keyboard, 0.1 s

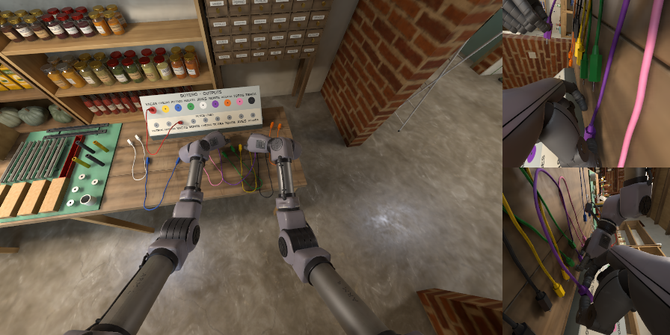R 7 650 462, -17 67 72, -99 -13 -10, 4, tips 16 31 109, 22 55 109, 5 46 62, -12 43 56, -28 40 51. L -172 712 524, -15 67 73, -96 8 -28, 29, tips 16 -16 109, 24 -76 110, 5 -44 74, -11 -40 66, -27 -38 59. Base. Head 0 63. Camera 1538, 0 89 45, 100 0 0

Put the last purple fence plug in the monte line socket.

R> x4 L> x6 index 0 3 0
